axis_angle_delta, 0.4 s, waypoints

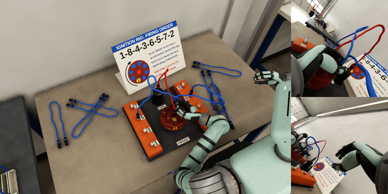R 361 -286 236, 51 71 -48, 24 42 87, 22, tips 12 22 104, 20 57 105, 5 57 105. L 448 68 163, 100 0 -1, 0 -100 1, 22, tips 12 -21 104, 20 -57 106, 6 -55 104. Base. Camera 5 450 1052, 52 -22 -83, -44 -90 -3

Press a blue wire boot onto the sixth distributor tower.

right position: 0.1 0.0 0.0; rotation: -0.89 0.43 0.16 0.1; gripper: 2.2; thumb: 0.0 0.0 0.0; index: 0.0 0.0 0.0; middle: 0.0 0.1 0.0
left position: -2.8 0.6 1.5; rotation: 0.13 -0.63 -0.76 0.3; gripper: 2.4; thumb: 0.0 0.0 0.0; index: 0.0 0.0 0.0; middle: -0.1 -0.6 0.1
base: 0.0 0.0 0.0
